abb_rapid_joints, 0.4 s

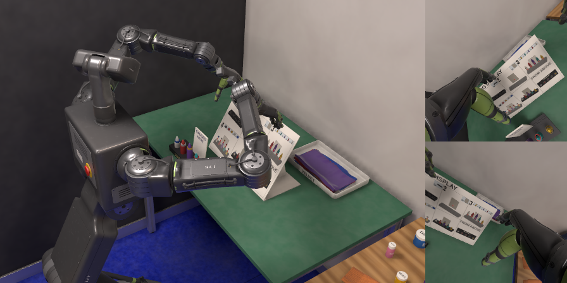R joints 96 36 -75 101 -114 88 -113, 543 -112 366, 0 10 -99, 100 -5 0, 96, tips 15 -11 123, 21 104 125, 4 104 125, -12 105 122, -28 103 103. L joints 120 34 -109 94 85 -64 53, 569 125 364, 0 3 -100, -99 15 0, 96, tips 15 10 124, 21 -102 125, 4 -104 125, -13 -105 121, -28 -103 103. Torso joints 478. Base. Camera -362 -1233 1347, 43 68 -59, 85 -53 1
T_ROB_R: MoveAbsJ [96.4,36.2,-75.1,101.0,-113.5,87.6,-112.9], vmax, fine, tool0;
T_ROB_R: g_MoveTo 96.0;
T_ROB_R: Set_thumb [15.0,-10.7,123.5];
T_ROB_R: Set_index [20.8,104.2,124.8];
T_ROB_R: Set_middle [3.7,104.3,125.2];
T_ROB_R: Set_ring [-12.5,104.6,121.7];
T_ROB_R: Set_little [-28.1,103.2,102.9];
T_ROB_L: MoveAbsJ [120.2,33.8,-109.5,93.6,84.7,-63.8,53.3], vmax, fine, tool0;
T_ROB_L: g_MoveTo 96.0;
T_ROB_L: Set_thumb [15.0,10.4,123.5];
T_ROB_L: Set_index [20.7,-102.4,125.3];
T_ROB_L: Set_middle [4.2,-103.9,125.4];
T_ROB_L: Set_ring [-12.5,-105.3,121.3];
T_ROB_L: Set_little [-28.1,-103.2,102.9];
Set_torso [477.8];
Set_base [0.0,0.0,0.0];

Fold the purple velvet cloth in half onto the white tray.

Stop;
